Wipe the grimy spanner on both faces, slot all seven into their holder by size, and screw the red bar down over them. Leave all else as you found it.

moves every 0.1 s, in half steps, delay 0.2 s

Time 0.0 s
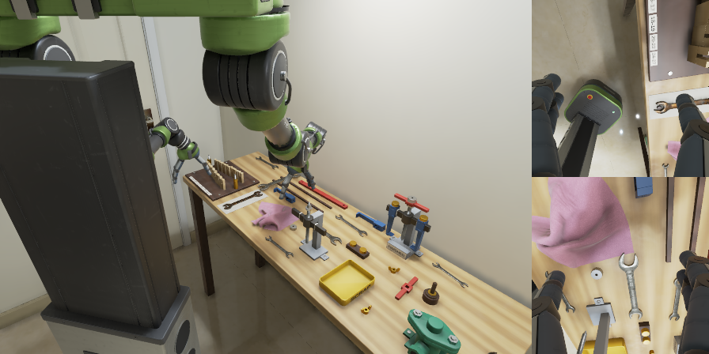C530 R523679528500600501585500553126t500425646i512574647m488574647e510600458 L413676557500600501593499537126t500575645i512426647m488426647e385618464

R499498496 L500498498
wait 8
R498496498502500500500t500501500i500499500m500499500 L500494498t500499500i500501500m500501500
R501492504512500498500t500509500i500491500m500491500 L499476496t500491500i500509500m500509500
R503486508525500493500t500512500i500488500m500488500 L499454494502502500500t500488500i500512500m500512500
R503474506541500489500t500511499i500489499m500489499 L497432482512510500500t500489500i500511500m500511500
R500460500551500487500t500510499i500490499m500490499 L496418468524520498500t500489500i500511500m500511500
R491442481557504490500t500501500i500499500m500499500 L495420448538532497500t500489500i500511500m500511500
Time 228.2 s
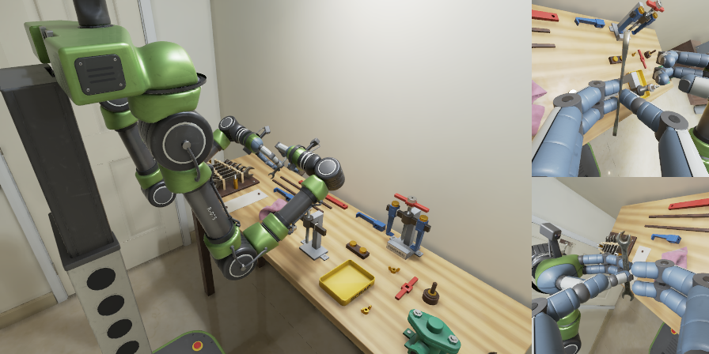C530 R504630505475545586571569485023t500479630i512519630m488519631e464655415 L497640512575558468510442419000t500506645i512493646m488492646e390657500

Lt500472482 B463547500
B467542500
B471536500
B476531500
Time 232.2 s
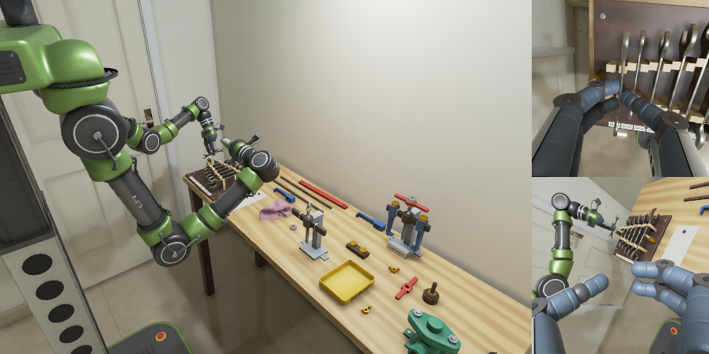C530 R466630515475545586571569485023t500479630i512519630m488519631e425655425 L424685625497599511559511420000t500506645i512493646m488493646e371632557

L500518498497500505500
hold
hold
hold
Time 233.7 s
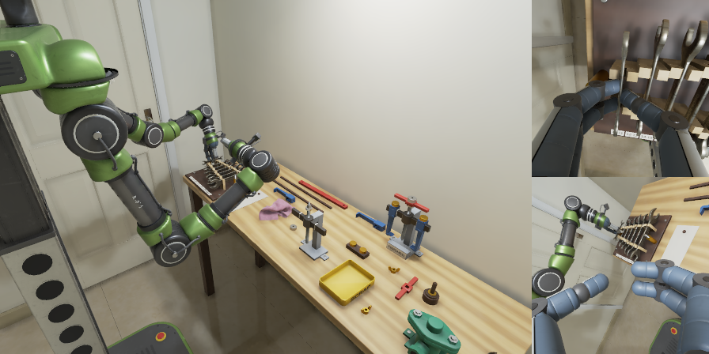C530 R466630515475545586571569485023t500479630i512519630m488519631e425655425 L424692625494599508560510421000t500507645i512493646m488493646e373629560

hold
hold
hold
R510504486494506491500 Lt500479489i500521489m500519490
R521512472488514480500 L498498498t500492497i500507497m500507497
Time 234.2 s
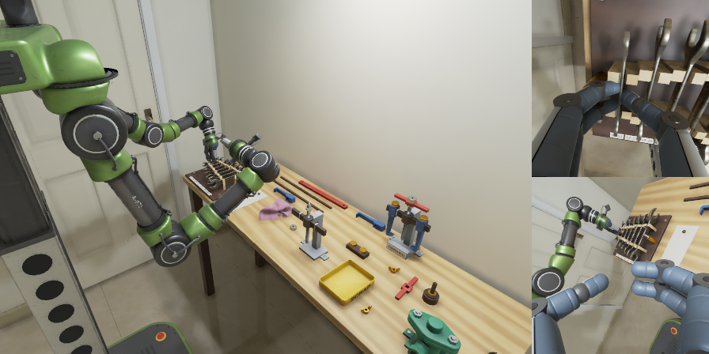C530 R466630515475545586571569485023t500479630i512519630m488519631e425655425 L424693625494599508560510421000t500507645i512493646m488493646e373629560

R536524453482526465500 Lt500501500i500499500m500499500
R548532439476534454500 Lt500502500i500498500m500498500
R556538429470538444500 Lt500502499i500497500m500497500
R562540424467542441500 L498494498502500500500t500503499i500495500m500495500
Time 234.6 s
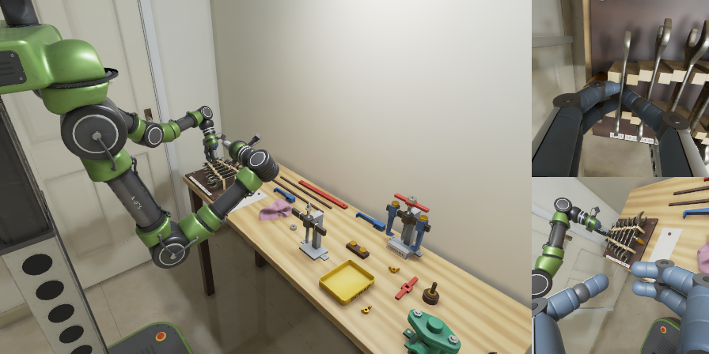C530 R472634509494555583579554470023t500479630i512519630m488519631e422656422 L424693625494599508560510421000t500510646i512492646m488492646e373629560

R562540424467542441500 L498476498504500497500t500507499i500491500m500491500
R556538429470540444500 L497450496507500495500t500507500i500490500m500489501
R546532441474532454500 L500418490512502490500t500504501i500491501m500490502
R534526453480524465500 L508398478518502485500i500496501m500496501
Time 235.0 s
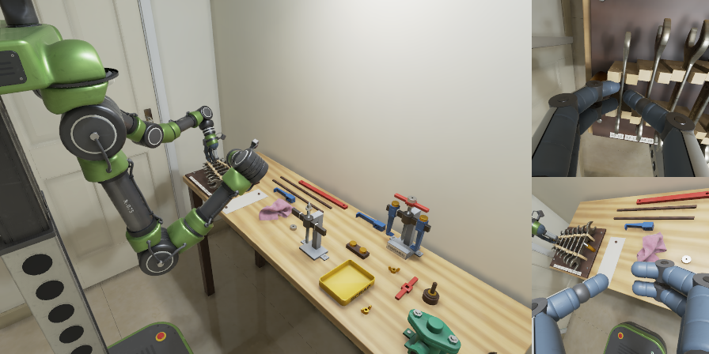C530 R483642496533565568581518444023t500479630i512519630m488519631e414657417 L424690625495599510560511421014t500516645i512485646m488485646e372630559

R521514472488516478500 L530402450522506476500i500501500m500501500
R512506486 L547418423522510466500m500503500
L555434397522514462500i500502500
L549438386519514460500
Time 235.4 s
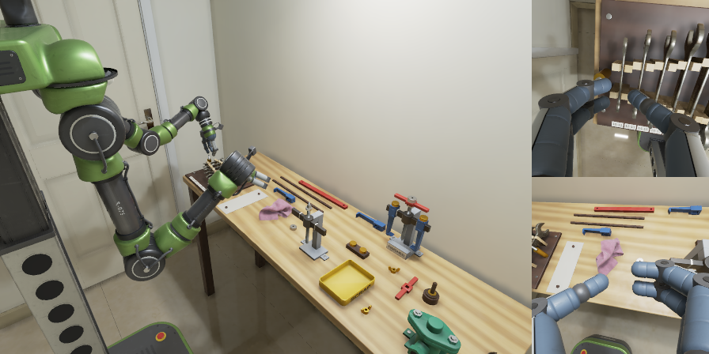C530 R488645490550564558575501434023t500479630i512519630m488519631e409658415 L427676621506598520560512421018t500517646i512482647m488482647e368638550

L529440377518514462500
L508440373516514465500
L491440370514514465500
L487440370512514467500
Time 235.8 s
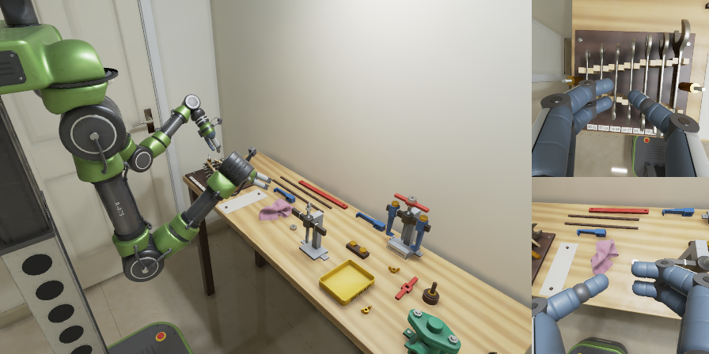C530 R489645490551564557575500434023t500479630i512519630m488519631e409658415 L434665602529591529556509417017t500517646i512484647m488484647e361649534

L493442371512514465500
L506442373512516463500
L515446378512516463500
L518448385510516464500
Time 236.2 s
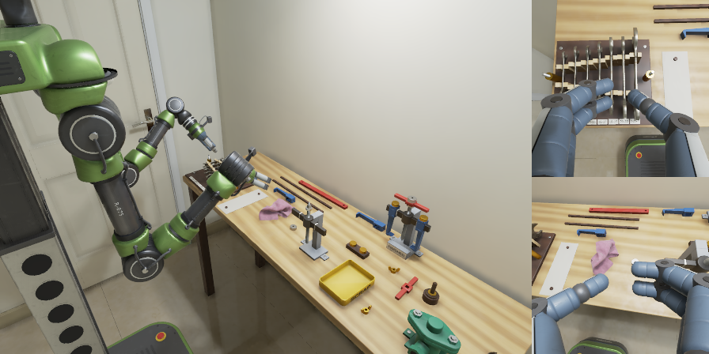C530 R489645490551564557575500434023t500479630i512519630m488519631e409658415 L434654578551579533549505413017t500517646i512484647m488484647e351656518

L515458404507514470500
L511466427506510477500
L506480456503506485500
hold
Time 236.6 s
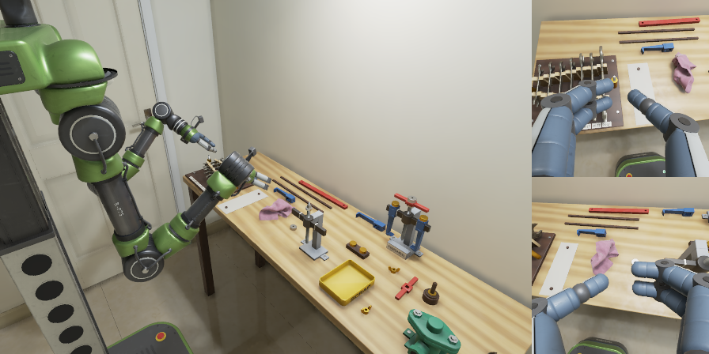C530 R489645490551564557575500434023t500479630i512519630m488519631e409658415 L437646561567567532543501410017t500517646i512484647m488484647e343658507

hold
hold
hold
hold
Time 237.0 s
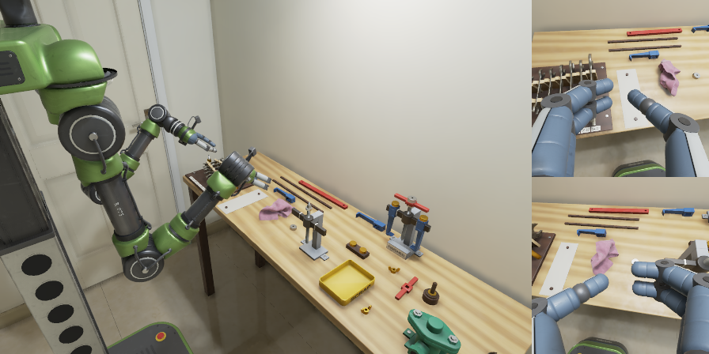C530 R489645490551564557575500434023t500479630i512519630m488519631e409658415 L438645558570564532542500409017t500517646i512484647m488484647e342658505

L498498498
hold
hold
L498500500
hold
hold
L498498498
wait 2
B501498500
B503494500
B507487500
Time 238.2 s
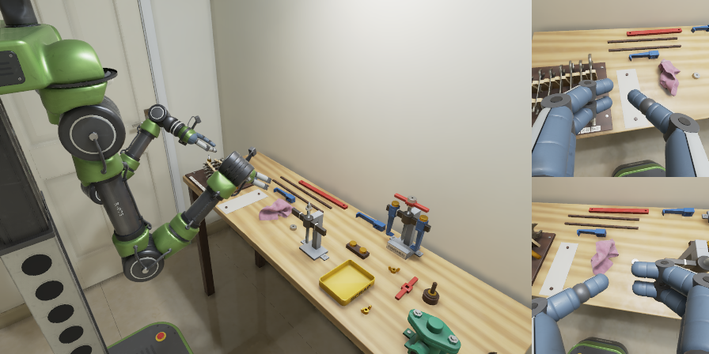C530 R489645490551564557575500434023t500479630i512519630m488519631e410658415 L438645558570564532542500409017t500517646i512484647m488484647e342658505

B512479500
B516471500
B519464500
B522459500
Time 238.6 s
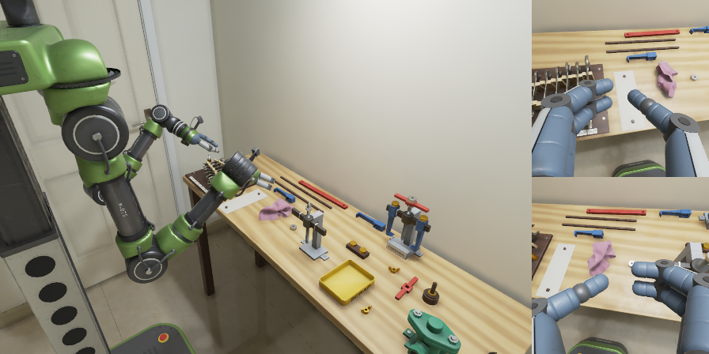C530 R496645487551564557575500434023t500479630i512519630m488519631e418658411 L445645555570564532542500409017t500517646i512484647m488484647e350658501

R499500496 B525454499
B528449499
B530444500
B532441500
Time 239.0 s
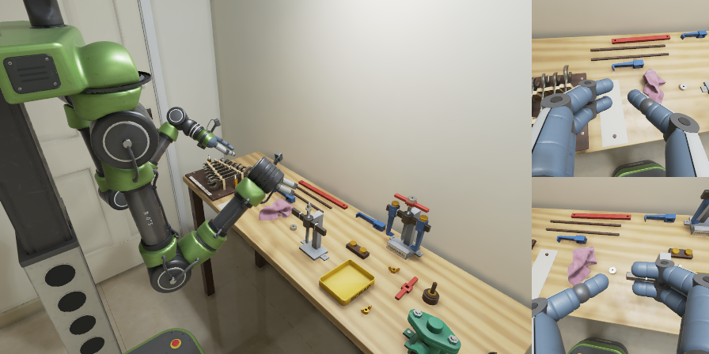C530 R514645478551564557575500434023t500479630i512519630m488519631e438658402 L463645546570564532541500409017t500517646i512484647m488484647e370658492

B533439499
B534437499
B535436500
B535436500
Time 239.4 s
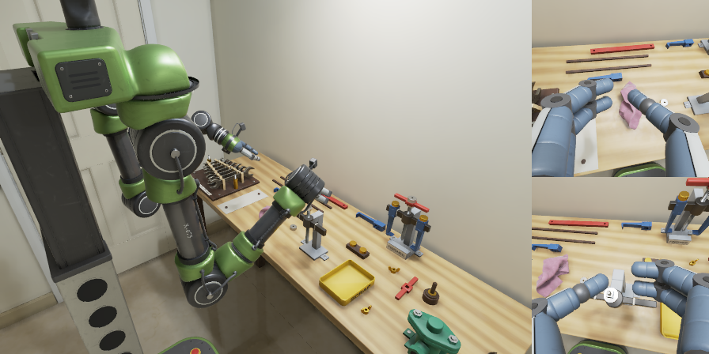C530 R540645466551564557575500433023t500479630i512519630m488519631e464658389 L489645534570564532541500409017t500517646i512484647m488484647e397658480

B534437500
B533439499
B532442499
B530445500
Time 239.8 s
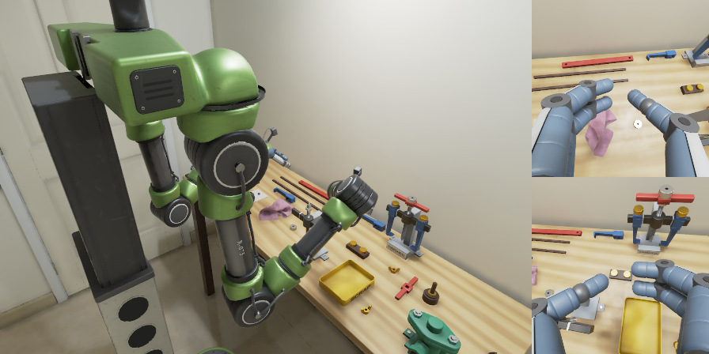C530 R568645453551564557575500433023t500479630i512519630m488519631e492658376 L517645521570564532541500409017t500517646i512484647m488484647e425658466

B528449500
B525454500
B522460499
B518466500
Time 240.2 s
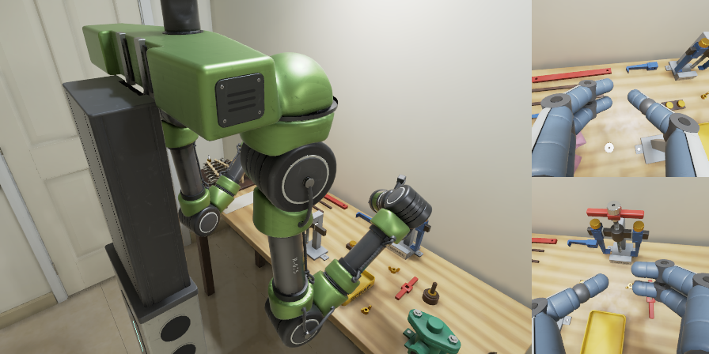C530 R592645441551564557575500433023t500479630i512519630m488519631e514658365 L541645510570564532541500409017t500517646i512484647m488484647e447658456

B515472500
B511479500
B508486500
hold
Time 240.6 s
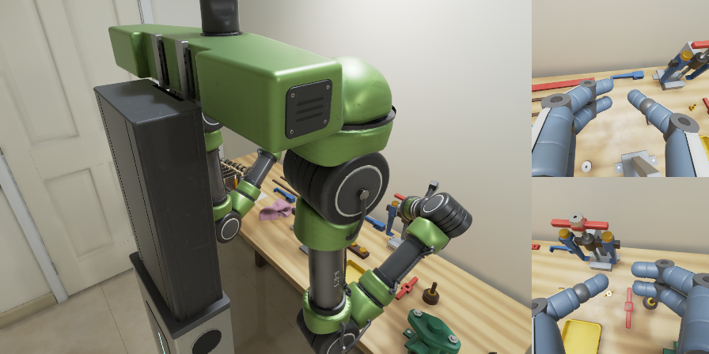C530 R607645434551564557575500433023t500479630i512519630m488519631e527658359 L557645502570564532541500409017t500517646i512484647m488484647e460658450

hold
hold
hold
hold
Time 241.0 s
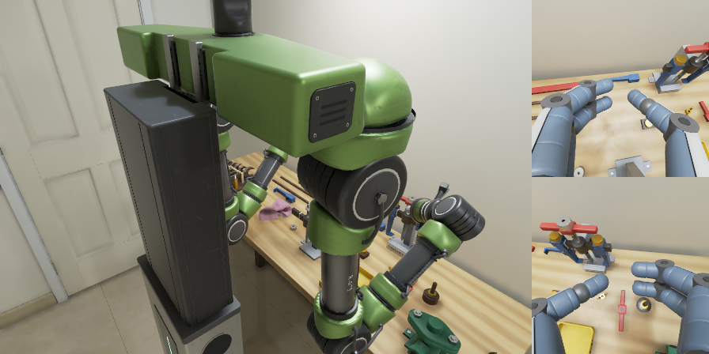C530 R608645434551564557575500433023t500479630i512519630m488519631e529658359 L557645502570564532541500409017t500517646i512484647m488484647e462658449

L502500498
hold
hold
hold
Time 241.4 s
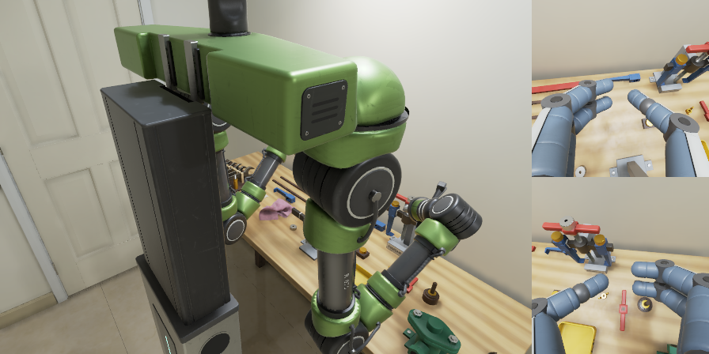C530 R608645434551564557575500433023t500479630i512519630m488519631e529658359 L558645502570564532541500409017t500517646i512484647m488484647e462658449

L497508515494488501500t500502500i500498500m500498500
L498520533487474504500t500510500i500490500m500490500
L498538555475456508500
L499548573467444510500i500493500
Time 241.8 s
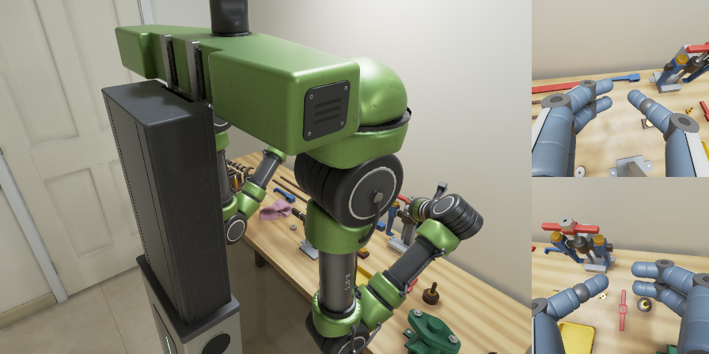C530 R608645434551564557575500433023t500479630i512519630m488519631e529658359 L557646504567566534546498411022t500520646i512481647m488481647e462658449

L499556586463434511500
L498560592460428513500
L497562596460424513500
L497562598460424513500
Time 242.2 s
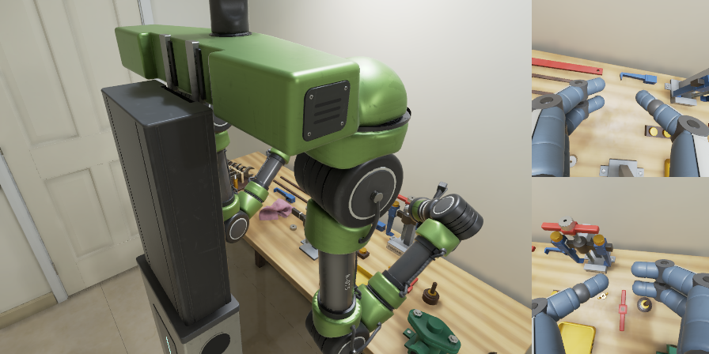C530 R608645434551564557575500433023t500479630i512519630m488519631e529658359 L557654516552576539571487431036t500527646i512474647m488474647e465657453

L497562600460424513500
L497562600460424513500
L497564600458424514500
L497564600460422513500
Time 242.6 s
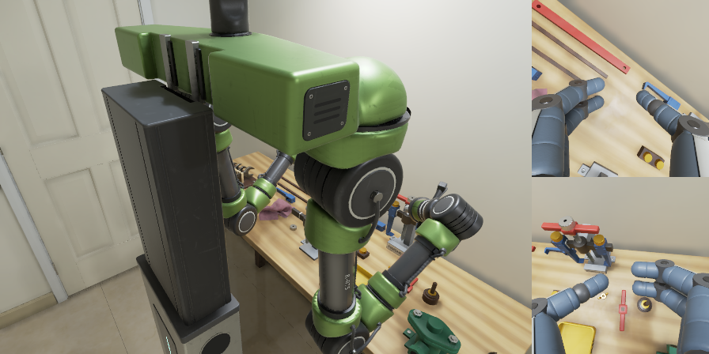C530 R608645434551564557575500433023t500479630i512519630m488519631e529658359 L557666533528589537594482472036t500527646i512474647m488474647e473655461

L498564602460424513500
L496562602460424513500
L495560598462428513500
L496556592464432513500
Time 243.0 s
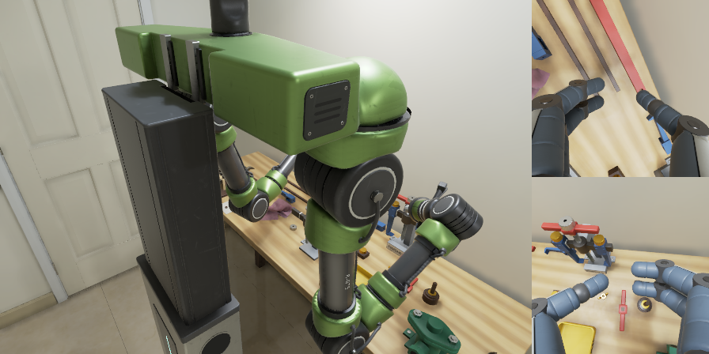C530 R608645434551564557575500433023t500479630i512519630m488519631e529658359 L556679552505598518596491525036t500527646i512474647m488474647e483650474

L495546576470442511500
L496534558477456508500
L496520533487474504500
hold
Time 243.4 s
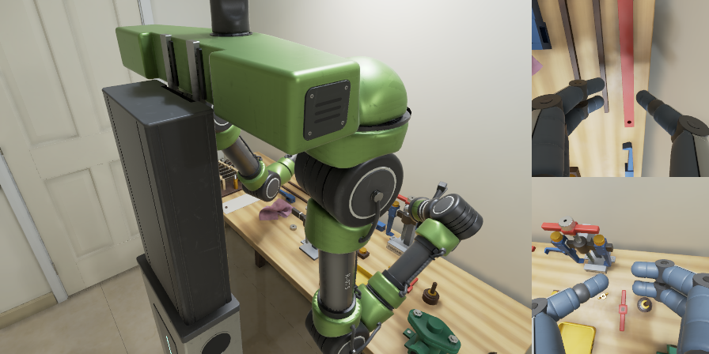C530 R608645434551564557575500433023t500479630i512519630m488519631e528658359 L556687565495600499583504556036t500527646i512474647m488474647e491640488

hold
hold
hold
hold
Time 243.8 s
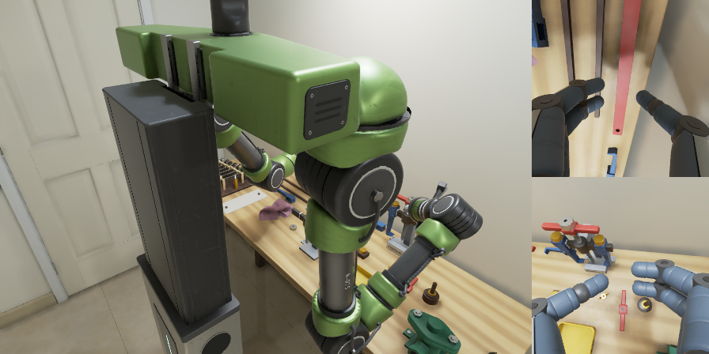C530 R608645434551564557575500433023t500479630i512519630m488519631e528658359 L555689568494600495578508562036t500527646i512474647m488474647e492639491

hold
hold
L502498500
hold
hold
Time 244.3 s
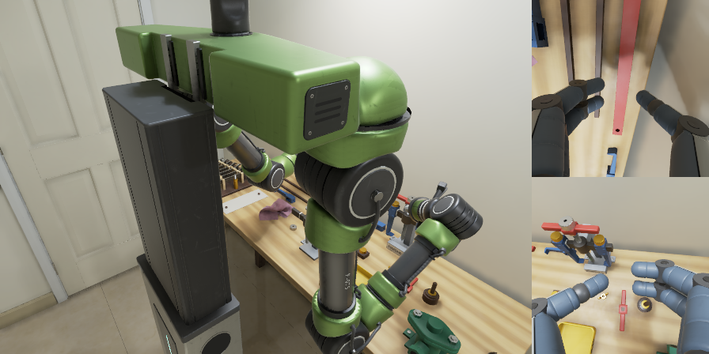C530 R608645434551564557575500433023t500479630i512519630m488519631e528658359 L556689568494600495578508562036t500527646i512474647m488474647e492639491

hold
hold
L497522496
L497546496
L497568496
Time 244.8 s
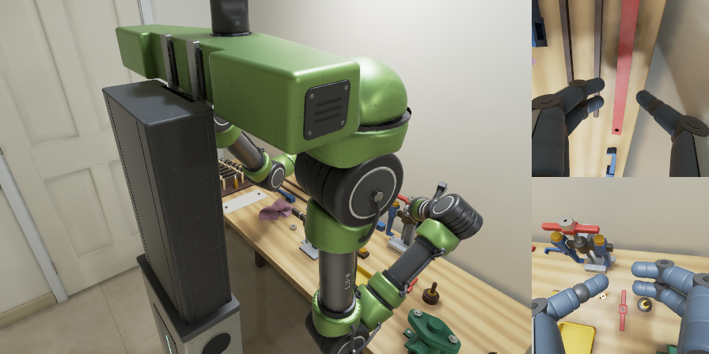C530 R608645434551564557575500433023t500479630i512519630m488519631e528658359 L556690568494600495578508562036t500527646i512474647m488474647e493638491

L498574498
L498568498
L497556496
L498534498
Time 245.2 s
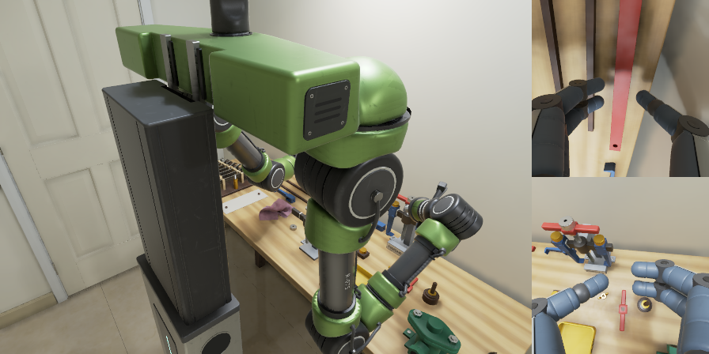C530 R608645434551564557575500433023t500479630i512519630m488519631e528658359 L556702568494600495578508562036t500527646i512474647m488474647e493638491

hold
L498504498
L497504496500500502500
hold
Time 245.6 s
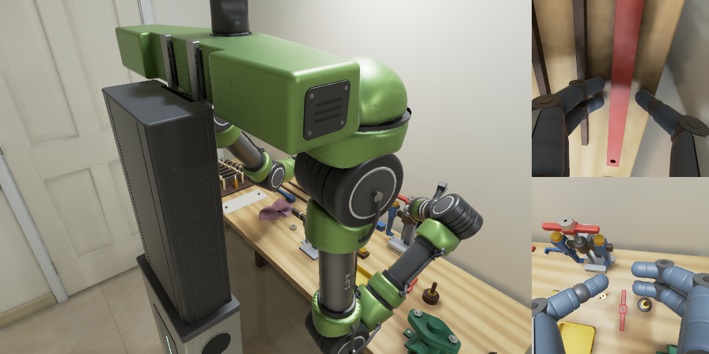C530 R608645433551564557575500433023t500479630i512519630m488519631e528658359 L556706568494600495578507562035t500526645i512474647m488474647e493638491

Lt500502500
hold
Lt500496501i500505500m500505500
hold
Li500505500m500505500
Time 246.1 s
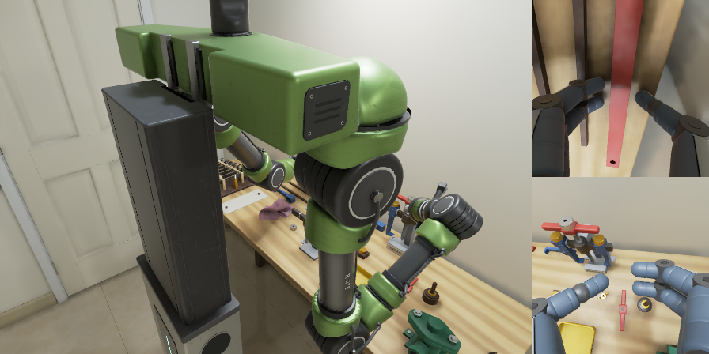C530 R608645434551564557575500433023t500479630i512519630m488519631e529658359 L556706568494600496578507562034t500526645i512475647m488475647e493638491

L495506497t500494500i500505500m500505500
Lt500494500i500505500m500505500
Lt500494500i500505500m500505500
Lt500494500i500506500m500506500
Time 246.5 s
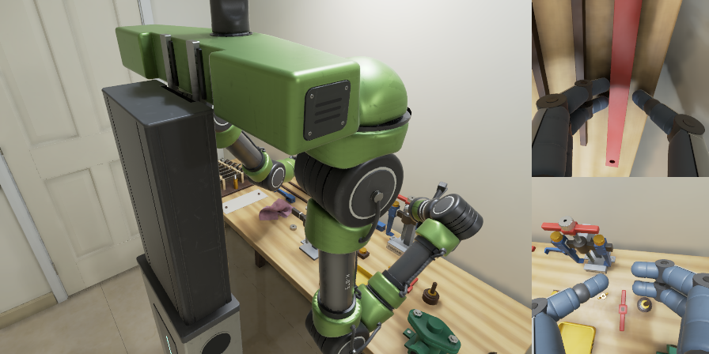C530 R608645434551564557575500433023t500479630i512519630m488519631e529658359 L556706568494600496578507562023t500520646i512481647m488481647e493638491

Lt500498499i500501499m500501499
Lt500486494i500510496m500510496
Lt500475487i500519492m500519492
Lt500468482i500525488m500525488
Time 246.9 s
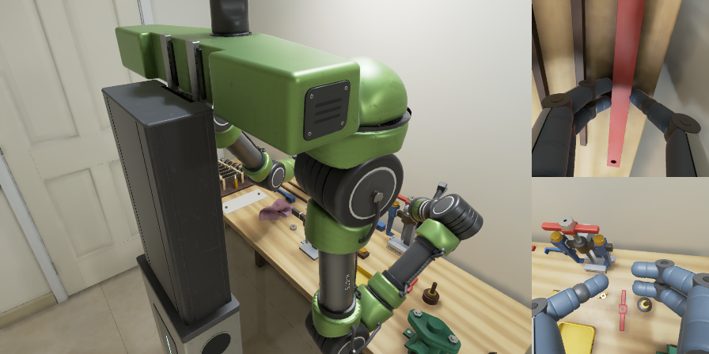C530 R608645434551564557575500433023t500479630i512519630m488519631e528658359 L556706568494600496578507562017t500518645i512483646m488483646e493638491

Li500525488m500525488
hold
L495498495t500471484
L495494495
L497490496
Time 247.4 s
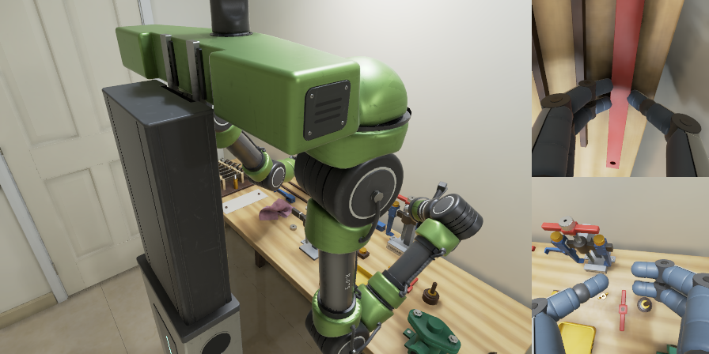C530 R608645434551564557575500433023t500479630i512519630m488519631e528658359 L556706568494600495578508562016t500516644i512484646m488484646e493638491

L498474498
L500454498
L498428498
L494402499
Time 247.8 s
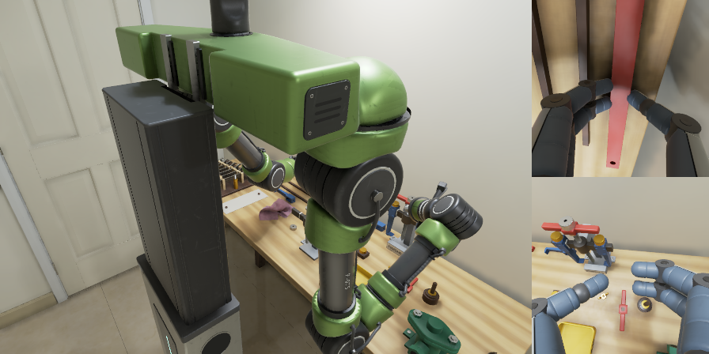C530 R608645434551564557575500433023t500479630i512519630m488519631e528658359 L555704568493600495578508562016t500516644i512484646m488484646e493639491

L475390507
L444396516
L411420526
L386448534
